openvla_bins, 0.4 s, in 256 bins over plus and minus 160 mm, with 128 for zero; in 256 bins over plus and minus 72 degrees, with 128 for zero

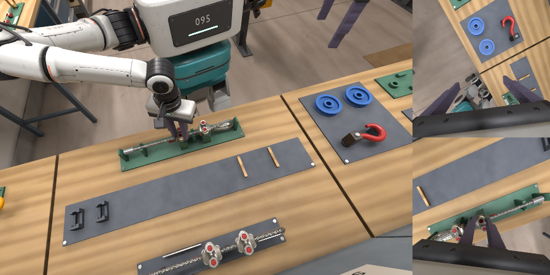R -90 -11 641, 4 48 87, -97 -19 15, 28. L 362 -323 554, 4 48 88, -6 88 -48, 128. Base. Camera 646, -5 -48 -87

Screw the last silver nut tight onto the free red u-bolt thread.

128 127 127 126 108 92 66 128 128 128 128 128 128 255 128 128 128
